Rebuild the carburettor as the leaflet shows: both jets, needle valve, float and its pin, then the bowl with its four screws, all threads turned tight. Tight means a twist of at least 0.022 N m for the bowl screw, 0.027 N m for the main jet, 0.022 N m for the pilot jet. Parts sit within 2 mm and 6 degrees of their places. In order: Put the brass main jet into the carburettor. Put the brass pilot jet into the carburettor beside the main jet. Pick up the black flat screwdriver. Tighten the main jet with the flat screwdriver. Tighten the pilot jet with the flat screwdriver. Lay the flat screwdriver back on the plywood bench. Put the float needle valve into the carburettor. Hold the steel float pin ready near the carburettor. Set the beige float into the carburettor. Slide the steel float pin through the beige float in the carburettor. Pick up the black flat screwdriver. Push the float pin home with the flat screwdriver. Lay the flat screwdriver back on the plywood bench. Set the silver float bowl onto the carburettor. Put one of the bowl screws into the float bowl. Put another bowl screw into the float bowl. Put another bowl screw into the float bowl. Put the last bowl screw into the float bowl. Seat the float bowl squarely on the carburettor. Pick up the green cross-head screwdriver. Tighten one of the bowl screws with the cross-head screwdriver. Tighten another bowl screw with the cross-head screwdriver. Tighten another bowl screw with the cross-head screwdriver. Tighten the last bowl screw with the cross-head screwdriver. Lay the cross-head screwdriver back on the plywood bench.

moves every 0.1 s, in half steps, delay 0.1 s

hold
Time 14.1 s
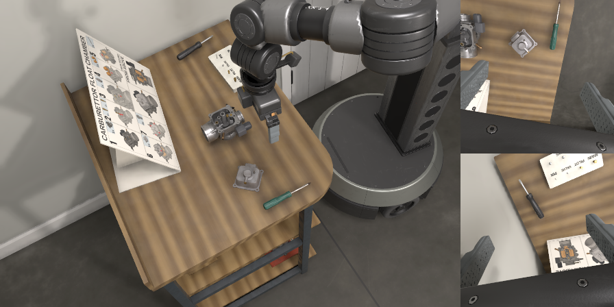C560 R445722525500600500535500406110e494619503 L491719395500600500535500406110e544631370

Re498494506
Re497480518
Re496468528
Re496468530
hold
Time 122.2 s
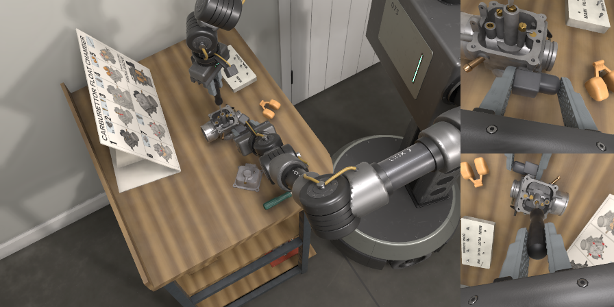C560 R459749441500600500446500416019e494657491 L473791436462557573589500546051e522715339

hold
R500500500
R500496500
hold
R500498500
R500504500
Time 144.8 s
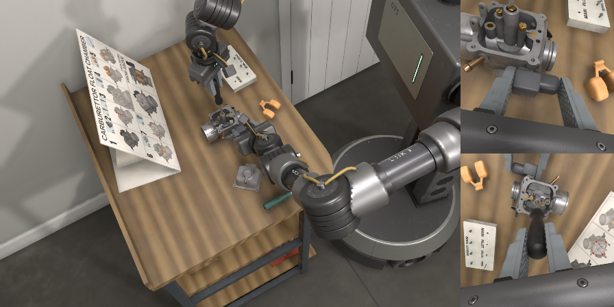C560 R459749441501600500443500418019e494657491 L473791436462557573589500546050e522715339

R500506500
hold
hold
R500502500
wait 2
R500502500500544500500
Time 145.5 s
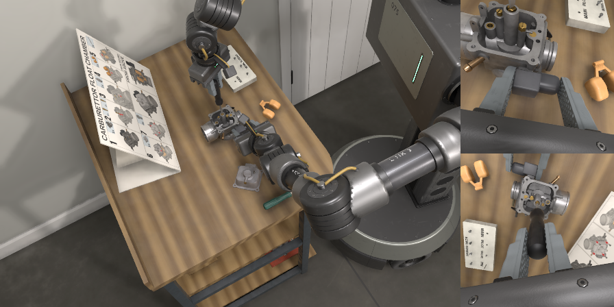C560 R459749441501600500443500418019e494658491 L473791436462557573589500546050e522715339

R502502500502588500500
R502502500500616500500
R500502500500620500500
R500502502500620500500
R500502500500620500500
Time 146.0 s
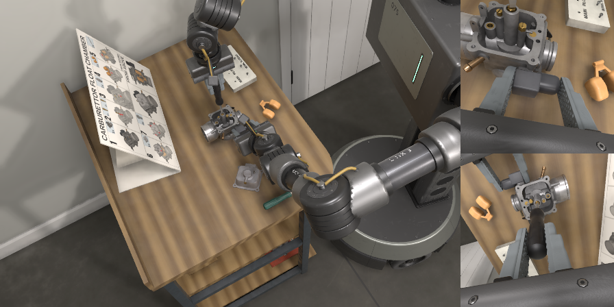C560 R460749441500600500404500471019e491662493 L473791436462557573589500546050e522715339

R502502500500620500500
R500502500500620500500e495508503
R500502500500618500500e500500500
R500502500502618500500e502496498
R500502500502618500500e500500498
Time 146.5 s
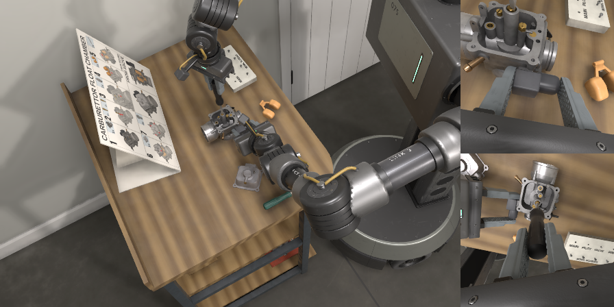C560 R460749441501600500424501565019e489665494 L473791436462557573589500546050e522715339

R500502500502620500500e500500498
R500502500502620500500e499504496
R500502500502620500500e501500496
R500502500502620500500e499502496
R500502500502612500500e501500496
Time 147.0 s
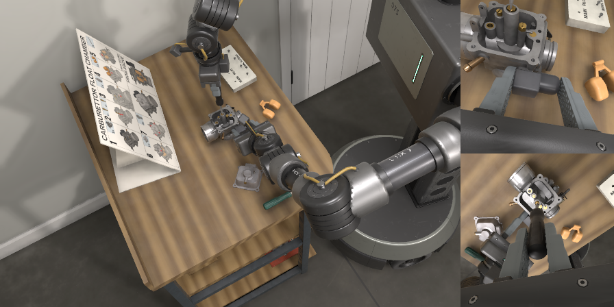C560 R460749441500600500514500599019e489665494 L473791436462557573589500546050e522715339

R500502500500574500500
R498506500500536500500
hold
R498502500
R498498500
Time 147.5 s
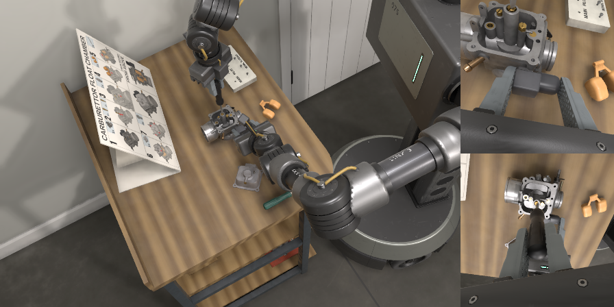C560 R460749441500600500563500577019e489666494 L473791436462557573589500546050e522715339

R498490500
R498478500
R500468500
R500474500
hold
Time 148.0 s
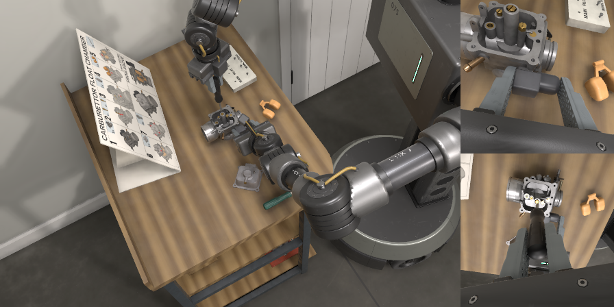C560 R460745441500600500563500578019e490664494 L473791436462557573589500546050e522715339

hold
hold
hold
R500496500500480500500
R498492500500458500500e511482494
R498488500500434500500
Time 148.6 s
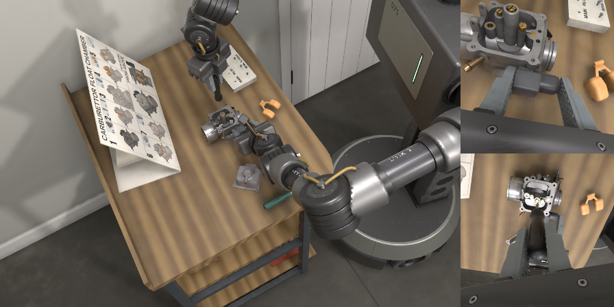C560 R460744441500600500557500582019e491662493 L473791436462557573589500546050e522715339

R498484498500422500500
R498482500500414500500
R496482499500412500500
R496484499500412500500
R496482499498412500500
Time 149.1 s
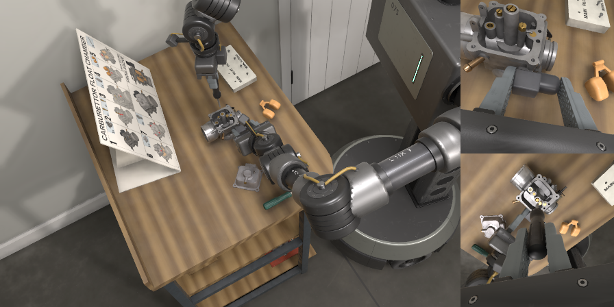C560 R459741441500600500500500600019e495657492 L473791436462557573589500546050e522715339

R496482499498412498500
R496484501500412500500
R496488499500412500500e505494495
R496492499500412500500e502498498
R496496499500412500500e496504499
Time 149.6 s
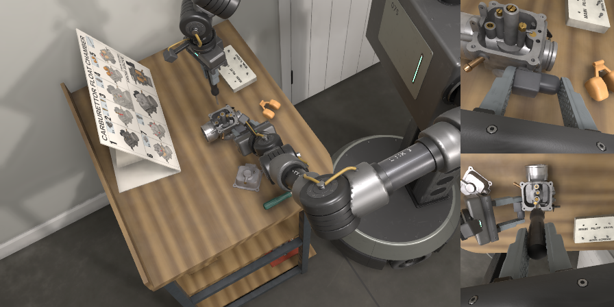C560 R459736440500600500427500568019e498653490 L473791436462557573589500546050e522715339

R496500499500410500500
R498506500500412500500e494508501
R498510500500410500500
R496516499500412500500e489514502
R496518499500412500500e492512501
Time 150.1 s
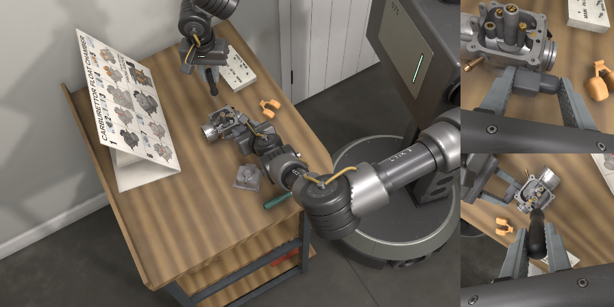C560 R458737440500600500400500507019e497653490 L473791436462557573589500546050e522715339

R498522500498412498500e489516502
R498520500500412500500e494510501
R496520499500412500500e492514501
R496520499500412500500
R496522499500414500500
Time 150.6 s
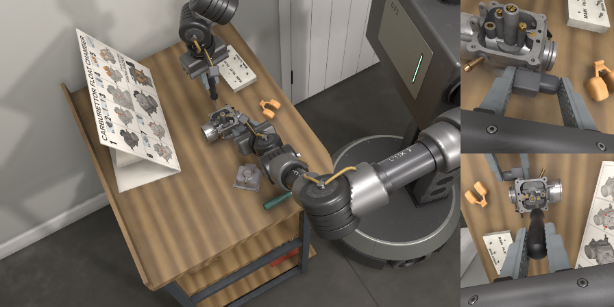C560 R457743440500600500427500432019e495657490 L473791436462557573589500546050e522715339

R498520500500416500500
R498516500498430500500
R498512500500448500500
R498506500500470500500
R500502500500488500500
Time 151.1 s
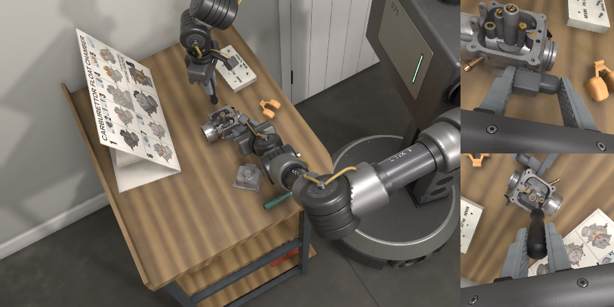C560 R456747440500600500474500403019e496656488 L473791436462557573589500546050e522715339

hold
hold
hold
R500512500500504500500
R500524498500508500500
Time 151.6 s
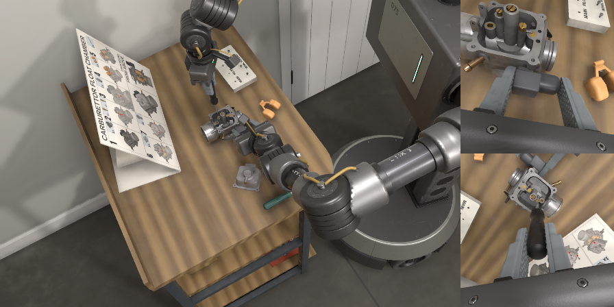C560 R456747440500600500479500402019e496656488 L473791436462557573589500546050e522715339

R500524500500508500500
R500514500
R502508500
R502506500
R500504500
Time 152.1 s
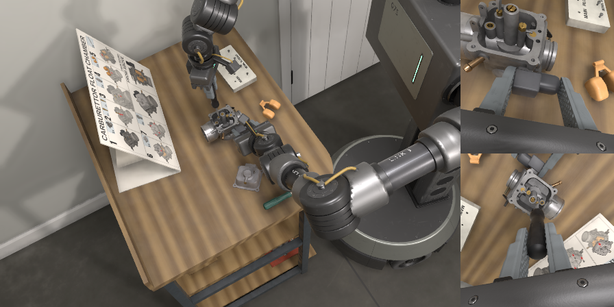C560 R457751440500600500475500403019e494659488 L473791436462557573589500546050e522715339

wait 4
R498498500
R496496499
hold
hold
R500504500
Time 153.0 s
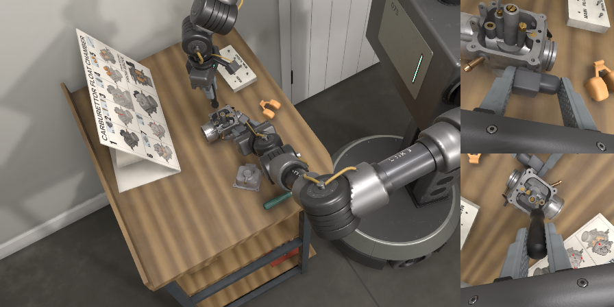C560 R456751440500600500475500403019e494659488 L473791436462557573589500546050e522715339

R500506500
R500506500
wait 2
R500500500
R500496500
hold
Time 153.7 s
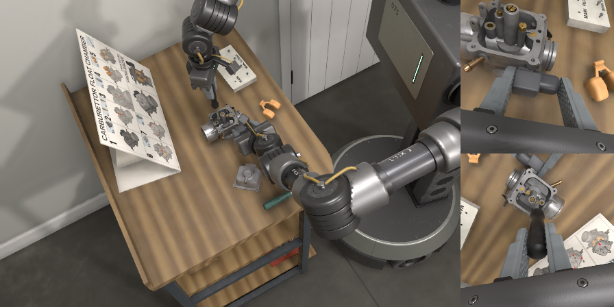C560 R456751440500600500475500403019e494659488 L473791436462557573589500546050e522715339

R500498500
R500504500
R500506500
R500506500
hold
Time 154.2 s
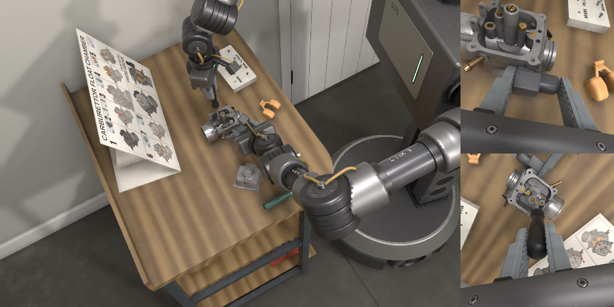C560 R456752440500600500475500403019e494659488 L473791436462557573589500546050e522715339

hold
R500502500500544500500
R500502500500588500500
R500502502500614500500
R500502502500614500500
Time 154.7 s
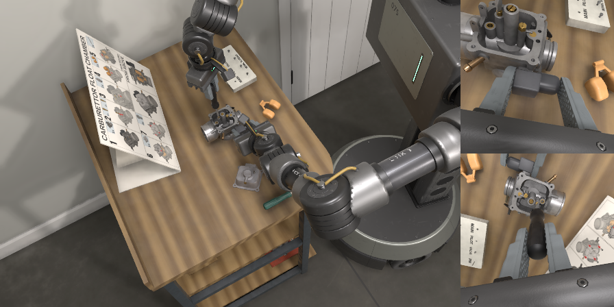C560 R457752440500600500435500424019e492661489 L473791436462557573589500546050e522715339

R500502502500616500500
R500502500500618500500
R500502500500618500500
R500502500500618500500
R502502500500616500500e493512505
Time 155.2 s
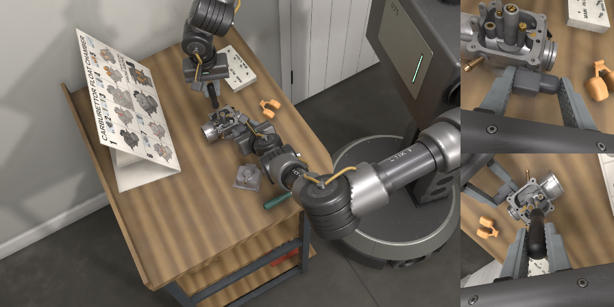C560 R457752440500600500400500503019e489666491 L473791436462557573589500546050e522715339

R502502500500616500500
R502502500500616500500e500498502
R500502500500618500500e500500500
R500502500500616500500e503496496
R500502498500614500500e500502498
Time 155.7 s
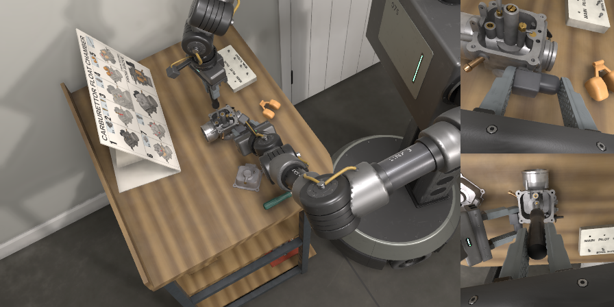C560 R457752440500600500455500589019e488668492 L473791436462557573589500546050e522715339

R500502498500616500500e500500498
R500502498500610500500e498502498
R500502500500574500500
R498502500500532498500
hold
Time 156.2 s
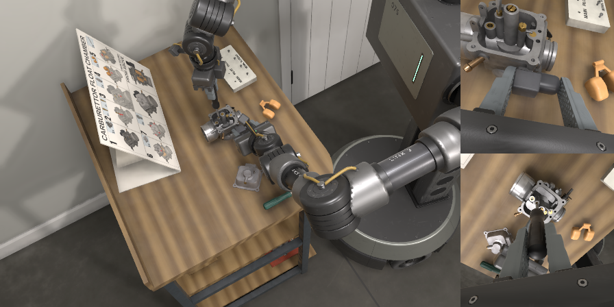C560 R457752440500600500525500597019e488668492 L473791436462557573589500546050e522715339

R500500500
R500496500
R500490500
R500490500500500500500
R500494500500492502500
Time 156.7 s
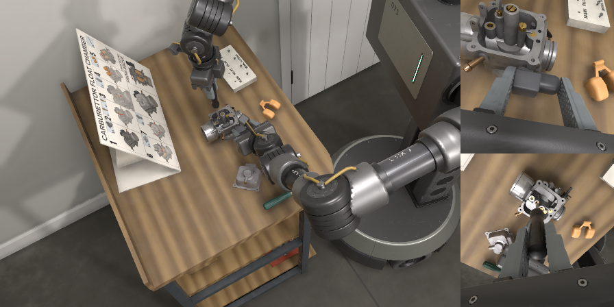C560 R457751440501600500525500597019e488668492 L473791436462557573589500546050e522715339

R500498500500456500500
R500496500500416500500e513476496
R500494500500390500500
R500494500498384500500
R500496502498384500500
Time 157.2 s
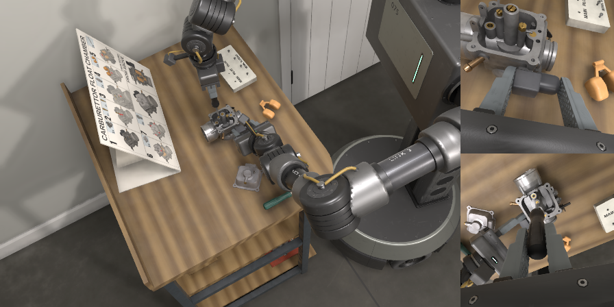C560 R457750440500600500469500595019e490664491 L473791436462557573589500546050e522715339

R498496502500384500500
R498494502500382500500e509488496
R500494500500384500500e502498500
R500496500498384500500e499500504
R498496502500384500500e502496498
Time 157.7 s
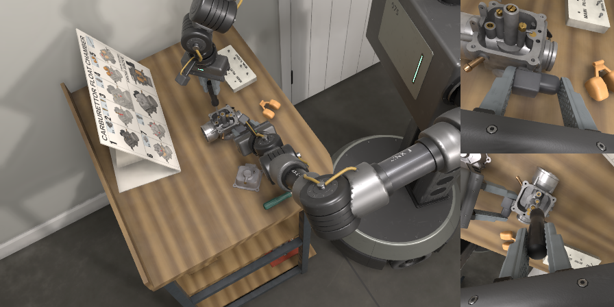C560 R457749440500600500404500527019e493661490 L473791436462557573589500546050e522715339

R498496500500384500500e502498498
R498494500500382500500
R498494498500382500500e507490495
R498494500500384500500
R500496500500384500500
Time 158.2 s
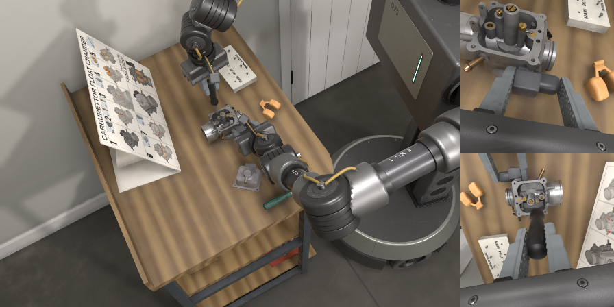C560 R456748440500600500431500427019e494658489 L473791436462557573589500546050e522715339

R500496500500390500500
R500496500500426500500
hold
hold
R500500500500500500500
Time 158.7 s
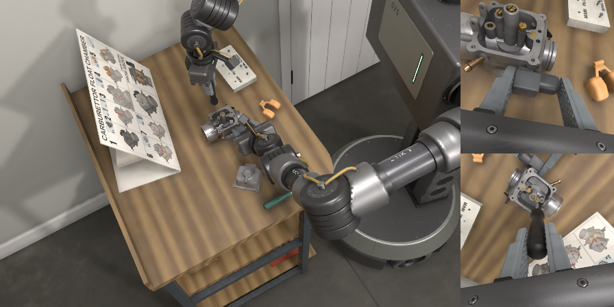C560 R456747440500600500476500403019e496655488 L473791436462557573589500546050e522715339

hold
R500508500
R500520500
R500524500
hold
R498506500
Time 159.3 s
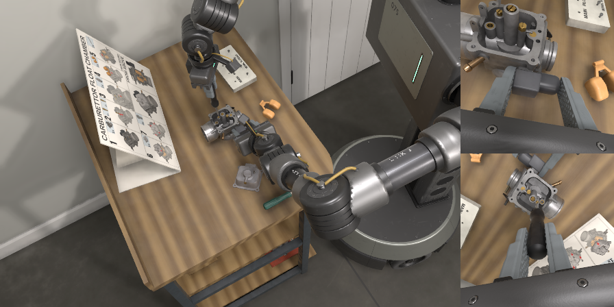C560 R456750440500600500476500403019e495657487 L473791436462557573589500546050e522715339

R500502500
R500504500
hold
R500504500
R500506500
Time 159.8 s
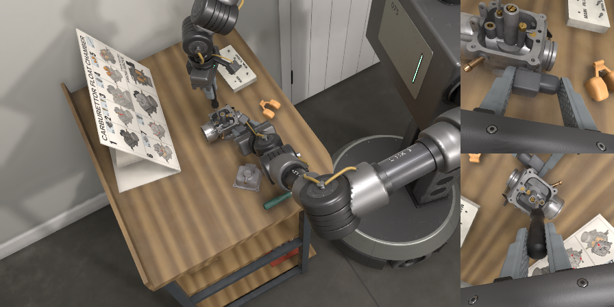C560 R456751440500600500476500403019e495657487 L473791436462557573589500546050e522715339

R500506500
hold
hold
R500502500498544500500
R500504500500588500500
R500504502500614498500
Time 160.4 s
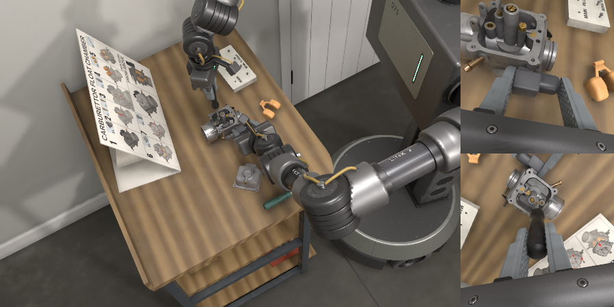C560 R457752440500600500469500405019e494658488 L473791436462557573589500546050e522715339

R500504502500618498500
R502502502500616500500
R502502500500618500500
R502502500500616500500
R500502500500616498500
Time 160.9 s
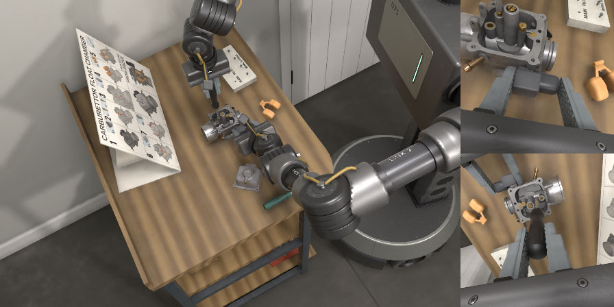C560 R457752440500600500402500482019e490665491 L473791436462557573589500546050e522715339

R500502500498618498500
R502502500500616500500e495510505
R502502498500616500500
R502502498500616500500e500498498
R500502498500616498500e500500498
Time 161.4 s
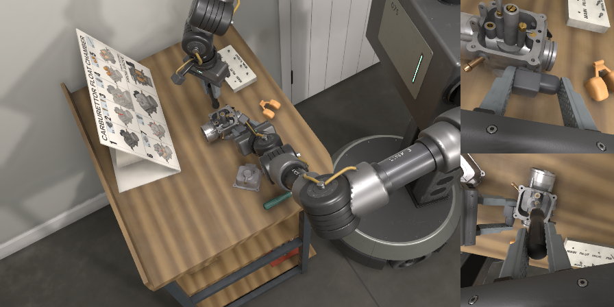C560 R457752440500600500430500572019e488669493 L473791436462557573589500546050e522715339

R500502500500616498500e502496498
R500502498500618500500e498504498
R500502500500610500500e500500498
R500502500500574500500
hold
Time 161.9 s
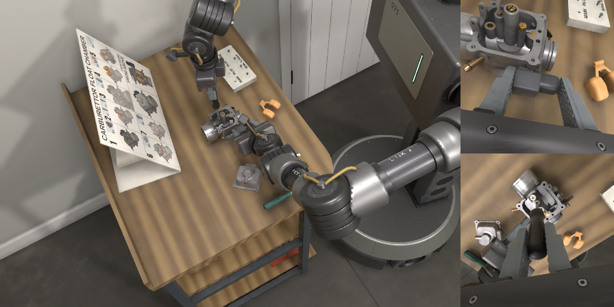C560 R457752440500600500517500598019e488668493 L473791436462557573589500546050e522715339

R500502500500506498500
hold
R500496500
R500492500500500500500
R500490500
